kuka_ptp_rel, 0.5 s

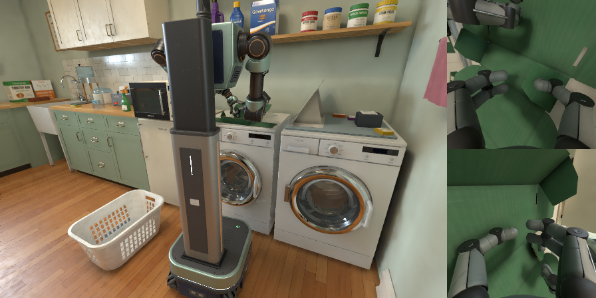R joints 14 -7 88 42 -88 -73, 530 -22 879, 17 75 -64, 13 63 77, 12, tips 0 -14 129, 12 15 131, -12 14 130. L joints 43 -12 52 27 -90 -85, 622 -8 899, 1 -59 -81, 7 81 -59, 38, tips 0 28 129, 12 -28 131, -12 -28 131. Torso joints 745. Base. Camera -889 -419 1195, 88 33 -35, 34 -94 -3

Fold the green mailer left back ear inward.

R: PTP_REL {A1 -0.03, A2 0.02, A3 0.07, A4 0.03, A5 -0.03, A6 0.02}
R: GRIP(23.9)
L: PTP_REL {A1 9.84, A2 1.31, A3 -13.37, A4 -10.65, A5 -3.05, A6 -8.15}
L: GRIP(39.3)
